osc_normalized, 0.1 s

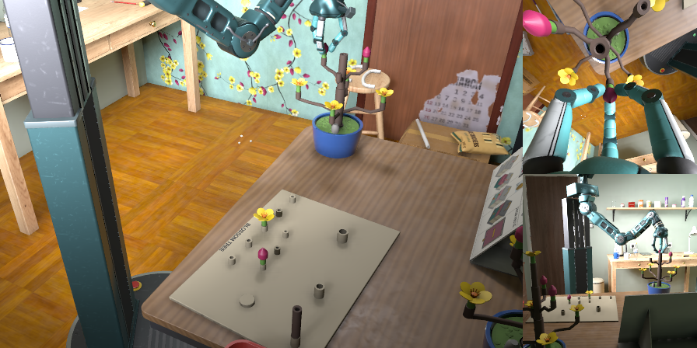R 543 267 299, 0 0 -100, -100 1 0, 18, tips 0 -17 152, 15 9 152, -15 9 152. Base. Camera 248 -1156 824, 7 83 -55, 100 -8 0

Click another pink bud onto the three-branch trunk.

[0.000, -0.003, 0.002, 0.000, 0.000, 0.000, 0.74, 0.000, -0.007, -0.001, 0.000, 0.000, 0.000, 0.000, 0.000, 0.000, 0.000, 0.000, 0.000]
